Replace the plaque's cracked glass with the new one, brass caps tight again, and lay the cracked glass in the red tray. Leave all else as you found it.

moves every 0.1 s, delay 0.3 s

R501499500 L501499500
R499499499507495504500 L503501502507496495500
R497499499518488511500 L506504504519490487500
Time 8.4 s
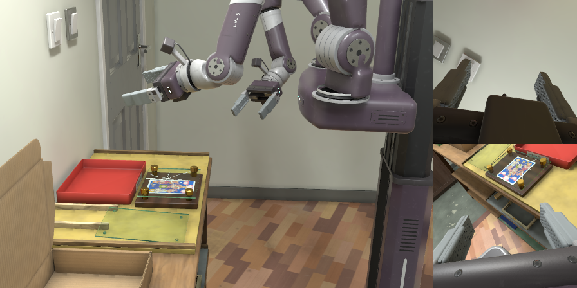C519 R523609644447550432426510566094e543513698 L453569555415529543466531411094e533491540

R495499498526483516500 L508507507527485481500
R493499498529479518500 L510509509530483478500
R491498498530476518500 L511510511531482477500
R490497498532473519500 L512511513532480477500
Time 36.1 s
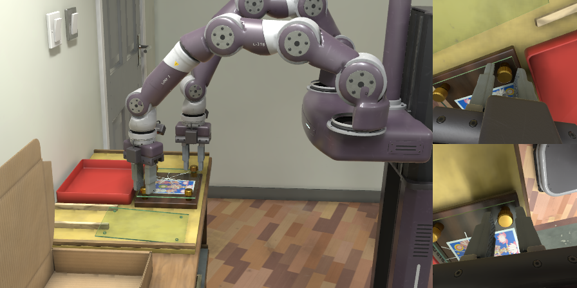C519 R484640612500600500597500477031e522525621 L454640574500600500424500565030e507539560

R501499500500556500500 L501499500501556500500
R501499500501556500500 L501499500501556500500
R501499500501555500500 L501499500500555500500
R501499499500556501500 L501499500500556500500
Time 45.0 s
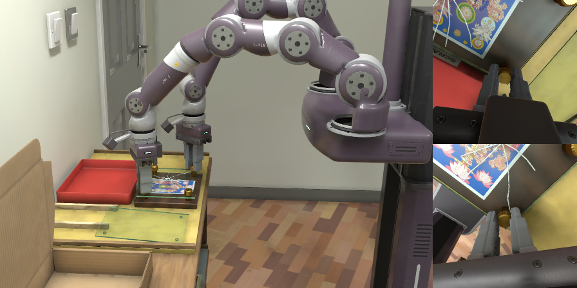C519 R484640612500600500425500566020e522525621 L454640574500600500536500407020e507539560

R501499500499444500500e502503501 L501499499499444500500e500500500
R501499500499444500500 L502499499500444500500
R501499500500444500500 L502499499500444500500
R501499500500444500500 L501499500499444500500
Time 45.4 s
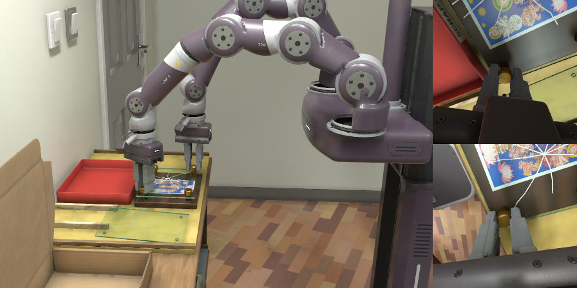C519 R484640612500600500402500519020e522525621 L454640574500600500578500438020e507539560

R500499500500444500500 L501499500499443500500
R500499500499444500500 L501499500500444500500
R500499500499444500500 L501499500500444500500
R500499500500444500500 L501499500499444500500
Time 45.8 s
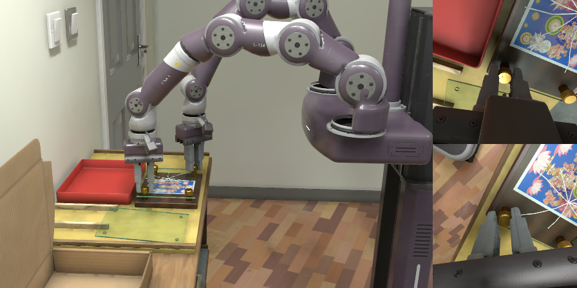C519 R484640612500600500427500432020e523525621 L454640574500600500596500527020e507539560

R500499500500444500500 L501499500499444500500
R500499500499443500500 L501499500499444501500
R500499500499443500500 L502499500499444501500
R500499499499444500500 L502499500499444501500
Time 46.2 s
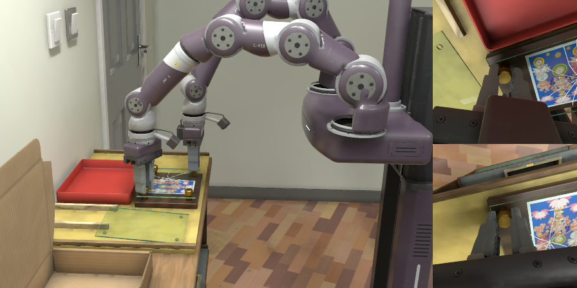C519 R484640612500600500501500400020e523525621 L454640573501600500545500589020e507539560

R500499499499445500500 L501499501500444500500
R500499499499444500500 L501499501500444500500
R500499499499444500500 L501499501500444500500
R501499499499444500500 L501499501499444500500
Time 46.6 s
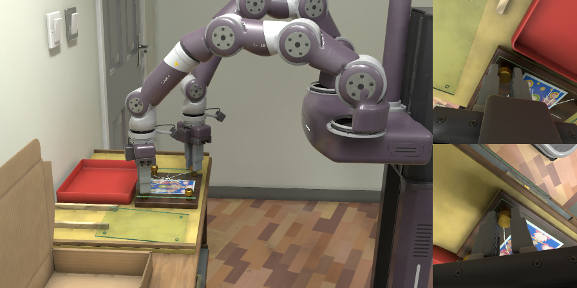C519 R484640612500600500568500427020e523525621 L454640573500600500474500597020e507539560

R501499499499444500500 L501499501499444500500
R501499499499444500500 L501499501500444500500
R501499499500444500500 L501499501500444501500
R501499499500444500500 L501499501499444501500
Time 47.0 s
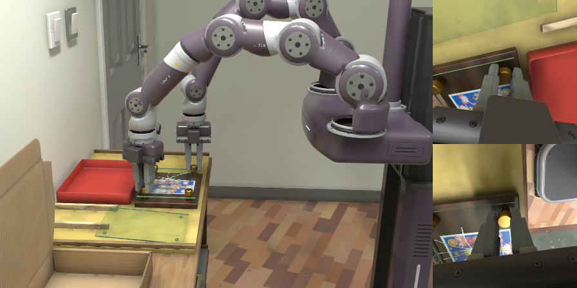C519 R484640612500600500600500501020e523525621 L454640573500600500411500546020e507539560

R501499500499444499500 L501499501499444500500
R501499500499444499500 L501499501500444500500
R501499500499448500500 L501498501500447501500
R501496500500467501500 L501495500500467501500
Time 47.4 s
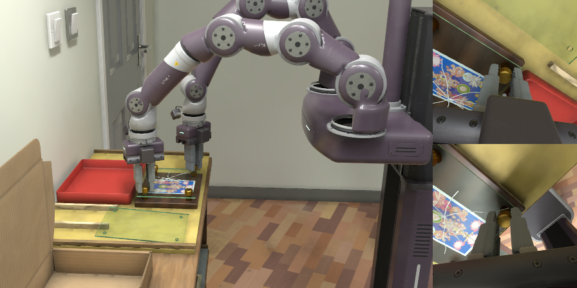C519 R484640612500600500558500581020e523525621 L455640573500600499411500455020e507539560

R501491500500488500500 L501491500
R501487500 L501487500500498500500
R501485500 L501485500
R501490500 L500489500
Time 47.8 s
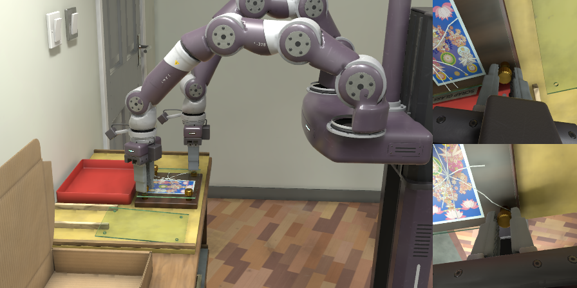C519 R484639612500600500503500600020e523524621 L455639573500600500451500413020e507538560

R501495500
L501499500
hold
R500500501500502500500 L502499501500503500500
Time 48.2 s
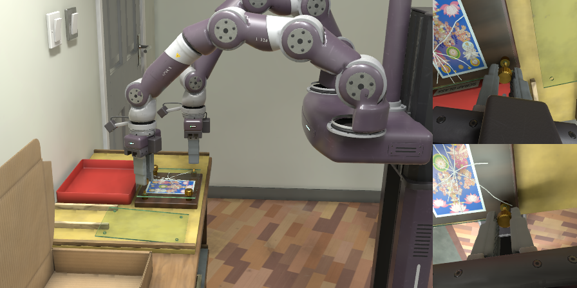C519 R484634612500600500501500600020e525521622 L455634573500600500453500412020e508535560

R498499506500511500500 L504499506500517500500
R495499512500522500500 L507499511500531500500
R491499518500529500500 L509499514500539499500
R488499523501532501500 L509498516501543499500
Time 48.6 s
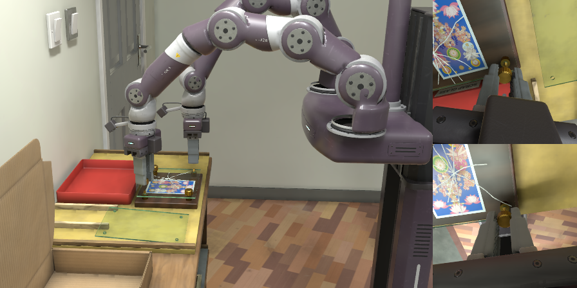C519 R484634613501600500504500600020e525521622 L455634574500600500449500414020e508535560

R485499529501535501500 L509498517501546499500
R482499534500537502500 L510499517501548499500
R482500536500538502500 L511500517501549499500
R481499536501539503500 L511499518501551499500
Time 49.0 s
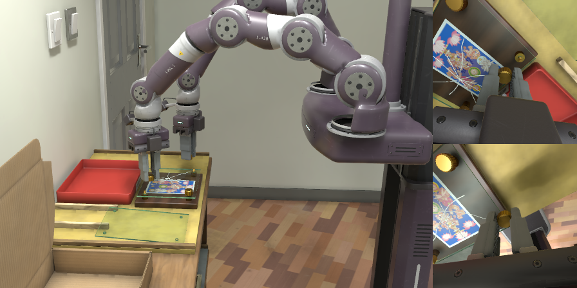C519 R479634621500600500547500588020e523522626 L458634580501600500409501458020e510534563

R481499535501539503500 L512499519501553499500
R481499534500539503500 L512499520501554499500
R482499532499538503500 L513499522501554499500
R483499531499539503500 L514499525501556499500
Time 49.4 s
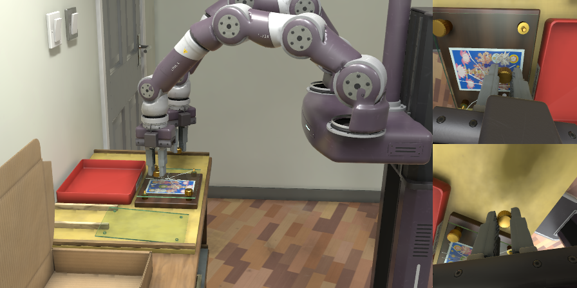C519 R470634636497600500587502548020e519525635 L462634588501600499405502532020e511533568

R484502529499538503500e497507509 L515499527501557499500e505499517
R487506524499536502500e494516512 L516499529502556499500
R492511516499534500500 L518499533502557499500
R497516508499532499500 L520499535502557500500
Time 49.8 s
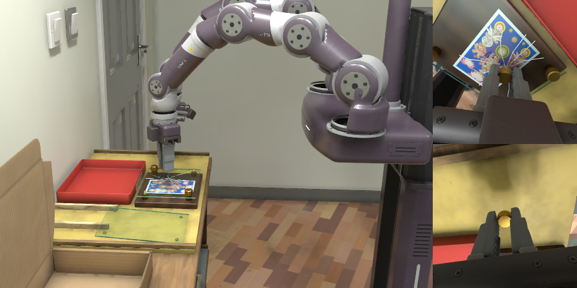C519 R462635650494600500600506492020e517529643 L467634599502600499459502591020e514533574

R499514503499531499500 L520497538502557501500
R501513500499529498500 L521500539502555501500
R501511499499528498500 L522502540501554501500
R502509499499526498500 L521507538501552501500
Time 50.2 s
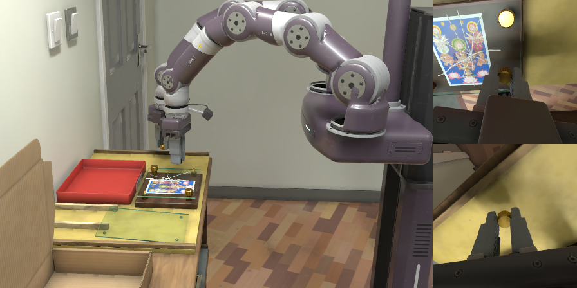C519 R459640657494600501583505445020e514535647 L475634614501600500541500591020e519533582

R502507499499525499500 L514518526501547501500
R502506498499524499500 L508527512501540500500
R501505498499518499500 L503526503500529499500
R501505498500511499500 L501520499500519499500
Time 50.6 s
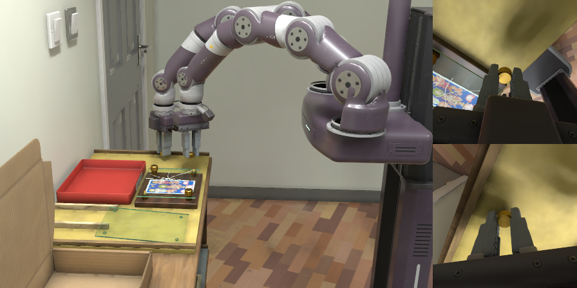C519 R459645657498600501555502416020e512541648 L483637631499600500594501534020e524537591

R501503499500506499500 L501513498500510500500
R501502499 L501507498
R501501500 L501502499
R501500499500500500516 L501500499500499500516
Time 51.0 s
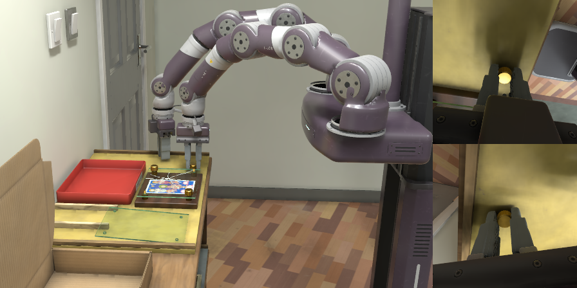C519 R459648657500600500533500406020e511544648 L484647633500600500600500496020e524546594

hold
hold
hold
R501497499 L501497499
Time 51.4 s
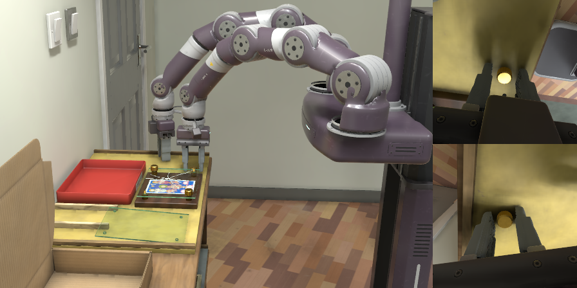C519 R459649657500600500532500405036e511545648 L484648633500600500600500495036e524548595

R501492499 L501487499
R501486499501501501500 L501475498501501501500
R501482499501508502500 L501462495502505502500
R501481499500518501500 L500456489502510502500
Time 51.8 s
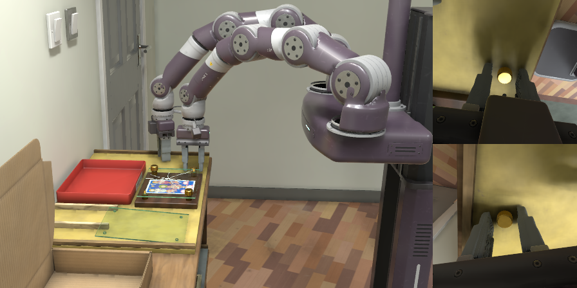C519 R459648657500600500532500405036e511545648 L484648633500600500600500495036e524548595

R501480500500532501500 L500468471500514500500
R501480499500543501500 L500485453497518497500
R500479497499550501500 L499495445497521496500
R500480493499552500500 L499498446498522497500
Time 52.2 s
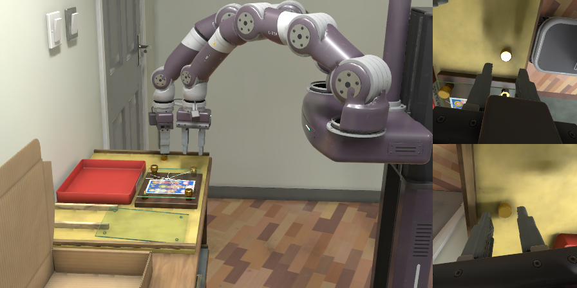C519 R459641657499600500514500401036e512539648 L484632629497600503599503485036e526534591

R499483486499553500500 L500499449498524497500
R499488478499553499500 L501499453499525498500
R498493470499553499500 L500499457500526499500
R498497465500552499500 L500499462501528499500
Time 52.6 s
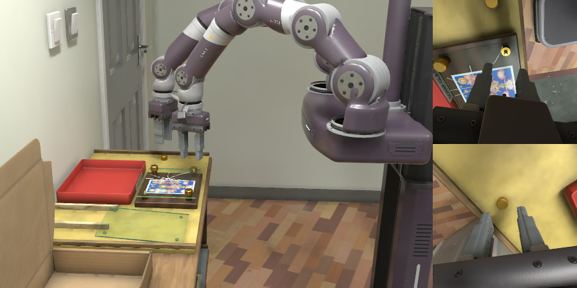C519 R459633655498600500444499417036e514533647 L484631607502600500590498456036e524525581

R498499461500551499500 L499499467501529500500
R497499459500550500509 L499499471501528500509e495494486
R497499457500549500500 L500499473501528501500e496494487
R496499456500548501500 L500500475501528501500e497495487
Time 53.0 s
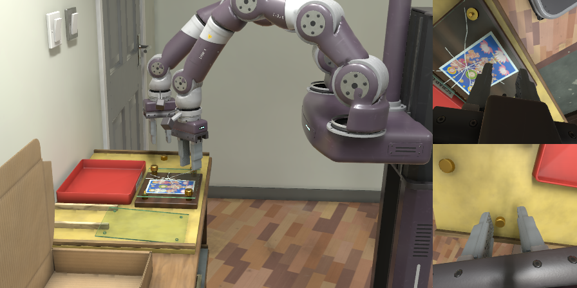C519 R458631642500600501402500481036e514531640 L484630590503600499565497424036e522520571

R497500459499545501500 L500501477501527501500e498498488
R497501464499544501500 L500500479501526501500e498498489
R498504474500544500500 L500503483500525501500e497501491
R500507485500539500500 L501507488500522501500e496505495
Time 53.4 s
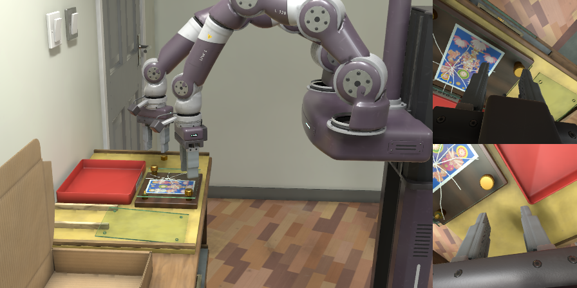C519 R456631626500600501410500543045e513532630 L483631580502600500534499406045e521517565

R500505494500525500500 L501506494500514501500e497505498
R501501498 Le498502500
hold
hold
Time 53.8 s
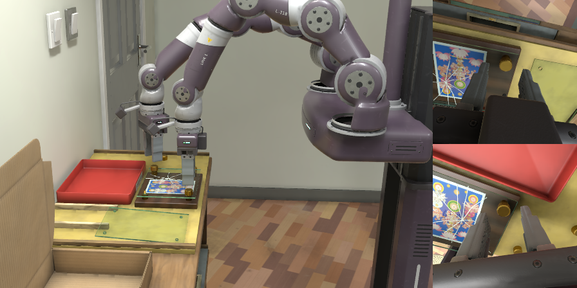C519 R456633614500600500456500590045e512536623 L483633572500600500495500400045e520517560

R502509500 L501509500
R503518500500500500489 L500518500500500500489
R502518500 L500518500
R501513500 L501512500
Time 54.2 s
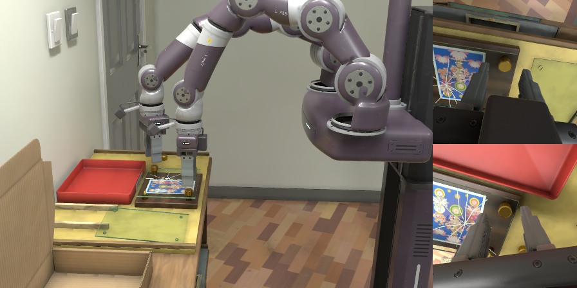C519 R455633613500600500459500591045e512536623 L483633572500600500493500400045e520518560

R502506500 L501505500
L501501500
hold
R501499500500500500466 L501499500500500500466
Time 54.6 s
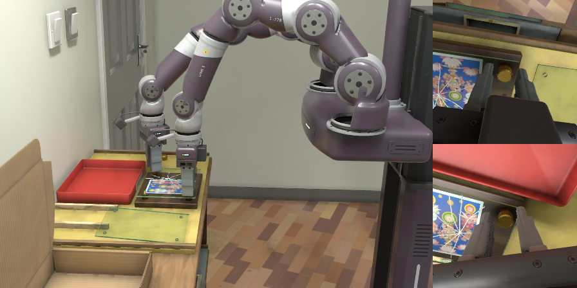C519 R456641613501600500460500591034e511541623 L483641572500600500493500400034e517523561

L501499500
hold
hold
R501499499500496500500 L501499500500496500500
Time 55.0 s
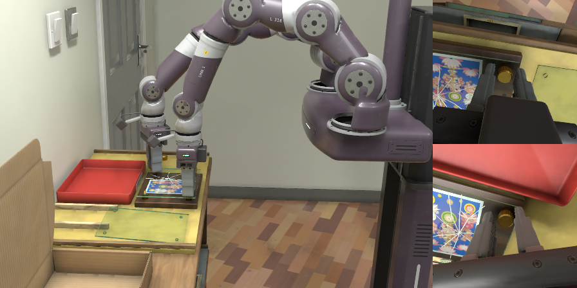C519 R456641613500600500459500591029e511541623 L483641572500600500493500400029e517523561

R501499499499477500500 L501499500500477500500
R501499500499456500500 L500499500500456500500
R501499500499446500500 L500499500500446501500
R501499500499445500500 L500499500499444501500
R501499500499445500500 L500499500499445500500
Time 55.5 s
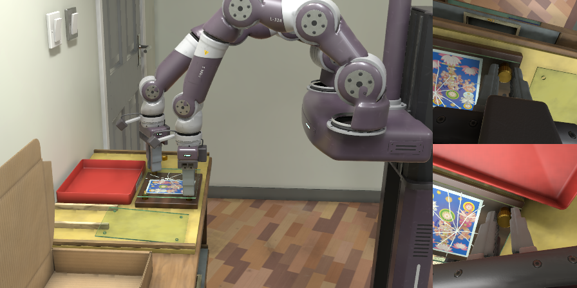C519 R456641613500600500447500585020e511541623 L483641572500600500507500400020e517523561

R501499500499444499500 L500499501499444500500
R501499499499445499500 L500499501499445500500
R502499499499444499500 L500499501500444500500
R502499499499444499500 L500499501500444500500
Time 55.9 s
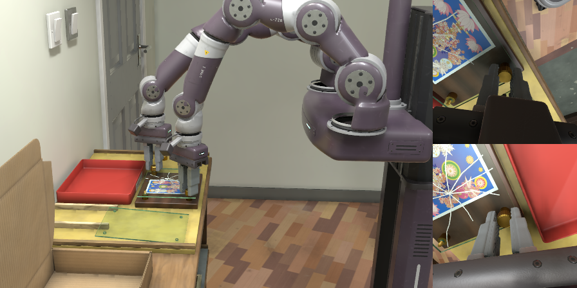C519 R456641613500600500402500520019e511541623 L483641572500600500577500437020e517523561

R502499499500445499500 L500499501500445501500
R502499499500444500500 L500499501500444501500
R502499500500444499500 L500499501500445501500
R502499500499445499500 L500499501499445501500
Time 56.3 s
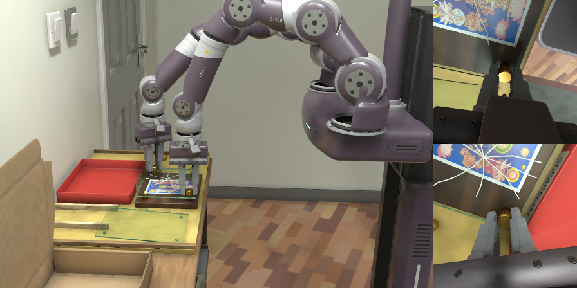C519 R456641613500600500419500442019e511541623 L483641572500600500599500514020e517523561

R502499500499444499500 L500499501499444501500
R502499500500444500500 L500499500500444501500
R502499499499444500500 L500499500500444501500
R502499499499445500500 L500499500499445501500
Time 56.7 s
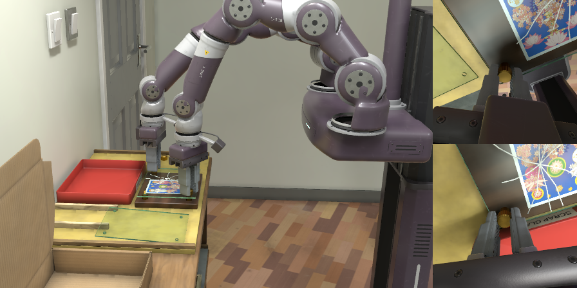C519 R456641613500600500478500402020e510541623 L483641572500600500565500576020e517523561

R502499500500445499500 L500499500499444501500
R502499500500444499500 L500499500500444500500
R502499500499444500500 L500499500500445500500
R501499500499445500500 L501499500499445501500
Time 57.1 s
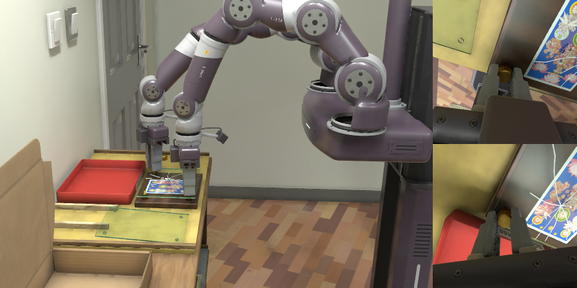C519 R456641613499600500565500424019e511541623 L483641572500600500478500598020e517523561

R501499500500444499500e501505501 L501499500499444501500e499501501
R501499500500444499500 L501499500500444500500
R501499500500445500500 L501499500500445500500
R501499500499445500500 L501499500499445500500
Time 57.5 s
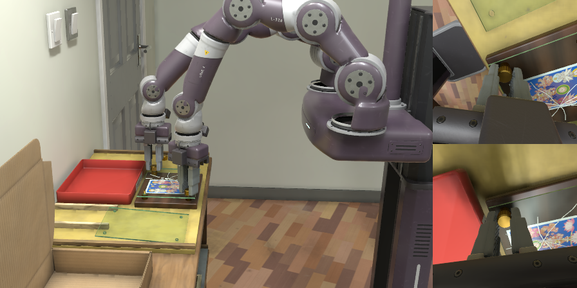C519 R456641613499600500600501497019e511541623 L483641572500600500413500550020e517523561

R501499500499444500500 L501499500499444500500
R501499500500445500500 L501499500499444500500
R501499500500449500500 L501499500500448501500
R501499500499467500500 L501499500500467501500
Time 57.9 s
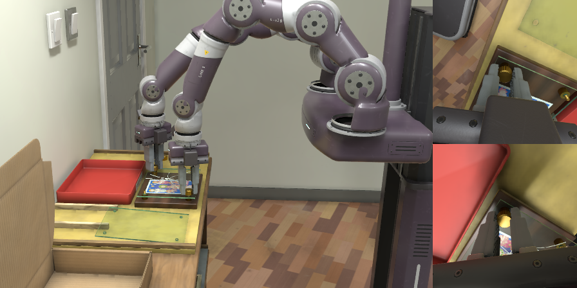C519 R456641613500600500570500572020e511541623 L483640572500600500405500470020e517523561

hold
R501499500500498500500 L501499500499498500500
hold
hold
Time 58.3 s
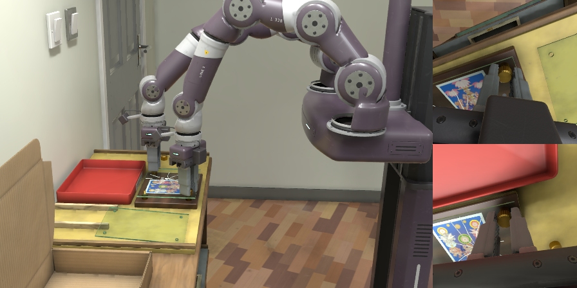C519 R456641613500600500509500600019e511541623 L483640572500600501446500416020e517523561

R501499500500500500512 L501499500500501500511
hold
hold
hold
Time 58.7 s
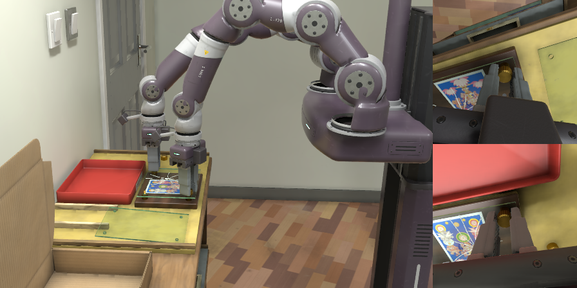C519 R456641613500600500507500600019e511541623 L483640572500600500448500415020e517523561

R501499500500504500500 L501499500500503500500
R501499500500523500500 L501499500500523500500
R501499500500544501500 L501499500500544500500
R501499500500553501500 L501499500500553500500
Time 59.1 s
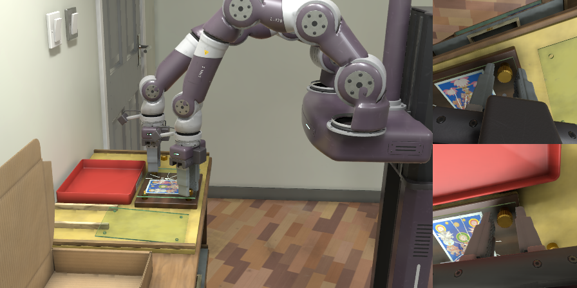C519 R456641613500600500507500600031e511541623 L483640572500600500447500415031e517523561

R501499500501556500500 L501499500501556500500
R501499500501556500500 L501499500501555500500
R501499499500555500500 L501500500501555500500
R501499499500556500500 L501499500500556500500
